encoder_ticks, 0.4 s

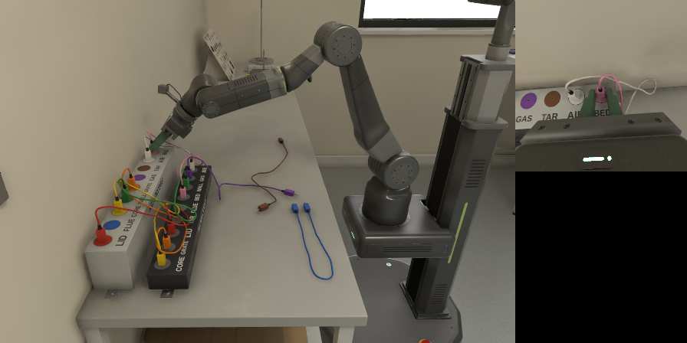R joints -10 37 67 -14 32 19, 781 36 123, 70 0 -71, -1 -100 -1, 20. Torso joints 253. Base. Camera 494 1053 567, -1 -89 -46, -100 1 0
1933,2470,2813,1893,2413,2269,20,253,0,0,2048

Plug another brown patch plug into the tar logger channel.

1932,2460,2820,1889,2416,2273,28,253,0,0,2048
